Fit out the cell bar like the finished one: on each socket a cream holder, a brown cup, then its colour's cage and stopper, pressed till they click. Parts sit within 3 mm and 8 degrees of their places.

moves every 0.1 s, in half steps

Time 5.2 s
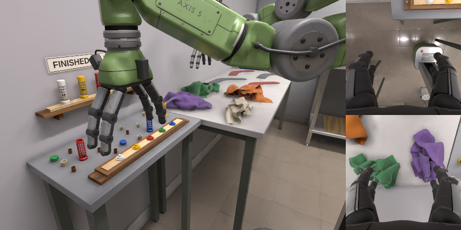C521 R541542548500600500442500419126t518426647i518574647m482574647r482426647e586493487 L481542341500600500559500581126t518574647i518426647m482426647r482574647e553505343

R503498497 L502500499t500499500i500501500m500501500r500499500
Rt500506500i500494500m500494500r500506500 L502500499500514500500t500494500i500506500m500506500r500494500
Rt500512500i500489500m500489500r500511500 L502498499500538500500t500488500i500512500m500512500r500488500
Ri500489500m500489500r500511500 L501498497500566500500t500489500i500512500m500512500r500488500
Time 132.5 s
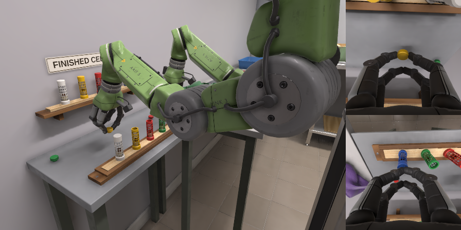C521 R497565452479597514446500416000t518498645i518506645m482505647r482496646e570542415 L445571411471594519445500416017t518515645i518482646m482495641r482504641e514534345

R502528499t501530477i500457464m500454459r500545459 L587448477
R504504501t501511491i500476485m500476482r500524482 L585456478
R496490508t501487501i500506500m500507498r500493498 L574474482e540500468
R482484523501500504500t501479502i500518502m500520500r500480500 L556496485e531506473
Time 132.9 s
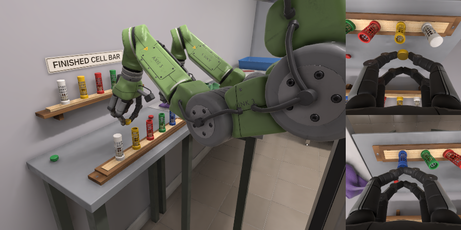C521 R496565452481597513446500416000t518494644i518505644m482505645r482495645e569541415 L462563406471594519445500416017t518515645i518482646m482495641r482504641e523534338

R463494542504500507500i500519503r500481502e484494510 L537508490e517508482
R448520560504500507500t500488502
R437540570504500507500
R434552573505500509500
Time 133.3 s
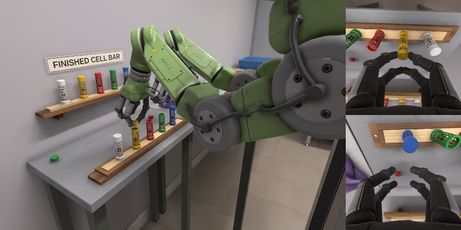C521 R486568464477596515446500416031t519476647i518523647m482524646r482477647e562540421 L466564405471594519445500416017t518515645i518482646m482495641r482504641e526535335

R435558570505500509500
R440558567505500509500
R453552554504500507500
R467544539504500507500
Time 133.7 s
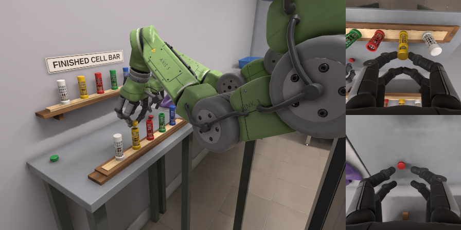C521 R474580477473595517446500416032t519476647i518524647m482525646r482476647e554541427 L466564405471594518445500416017t518515645i518482646m482495641r482504641e526535335

R480528522
R492512509
hold
hold
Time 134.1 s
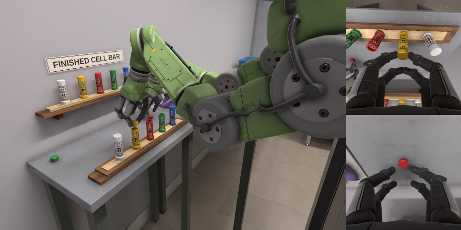C521 R471584481471594518446500416032t519476647i518524647m482525646r482476647e553541429 L466564405471594518445500416017t518515645i518482646m482495641r482504641e526535335

hold
R501514497 L501504497
R501528497 L503510497t501470483i500544472m500530479r500470479
R501532497 L503512497t500489496i500517494m500511495r500489495
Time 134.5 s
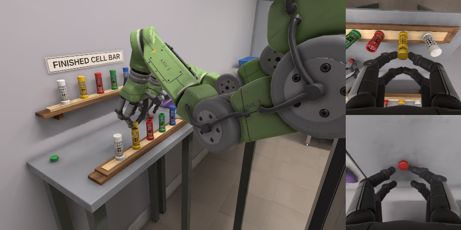C521 R471587480471594518446500416032t519476647i518524647m482525646r482476647e553542428 L466565405471594518445500416017t518515646i518482646m482495641r482504641e526535335

R499522498t500503500i500497500m500497500r500503500 L502510499t500501500i500500501m500500501r500500501
Rt500505500i500495500m500495500r500506500 L502508499t499501500i500499500m500499500r500501500
Rt500505500i500495500 L501506497t500502499i500499499m500499499r500501499
Rt500504500i500496500m500495500 L501504497t500501499i500499499m500499499r500501499
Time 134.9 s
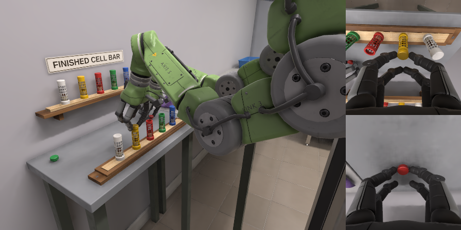C521 R471590480471594518446500416024t519480647i518520647m482521646r482480647e554543428 L466567405471594518445500416022t518518646i518479647m482493642r482507642e526536334

R504500499t500504499i500494498m500495499r500506498 L502502499t500504500i500497500m500494501r500506501
Rt500511496i500484494m500485495r500515494 Lt500505501i500496500m500490503r500511503
Rt500517493i500476489m500478490r500523489 L504496501i500497500m500488504r500512504
Rt500514494i500480492m500484493r500516493 L503486501t500502501i500499500m500490503r500510503
